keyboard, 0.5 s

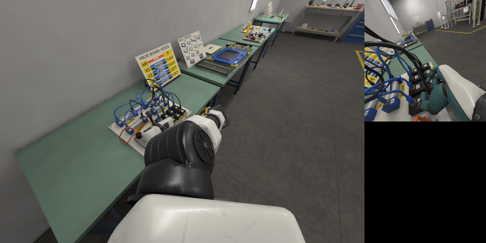R -115 595 541, -30 55 78, 93 -1 36, 13, tips 17 27 107, 18 67 108, 6 43 72, -10 41 63, -21 39 58. Base. Head -85 49. Camera 680, 0 76 65, 100 0 0

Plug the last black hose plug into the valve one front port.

> d2 r6 s7 x1 index 0 -1 0 ring 0 0 2
